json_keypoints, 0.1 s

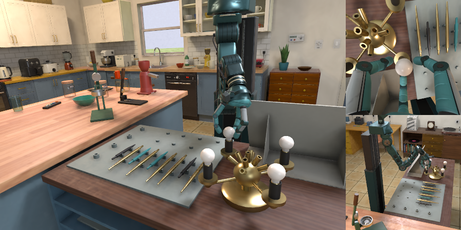R 485 138 171, 23 -11 -97, -62 -79 -5, 53, tips 0 -35 153, 30 17 153, -30 17 153. Base. Camera 1202 335 481, -82 -48 -31, -49 87 -6
{"arm": {"points": [456.7, 152.1, 286.7, 506.9, 167.0, 172.8, 462.2, 109.8, 168.8], "thumb": [0.0, -34.9, 152.7], "index": [30.2, 17.4, 152.5], "middle": [-29.6, 17.1, 152.9]}, "base": [0.0, 0.0, 0.000]}

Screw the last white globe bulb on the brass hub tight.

{"arm": {"points": [454.9, 135.5, 286.7, 492.1, 173.0, 173.0, 478.7, 101.2, 168.4], "thumb": [0.0, -35.6, 152.6], "index": [31.1, 17.5, 152.4], "middle": [-29.2, 17.0, 152.8]}, "base": [0.1, 0.0, 0.000]}
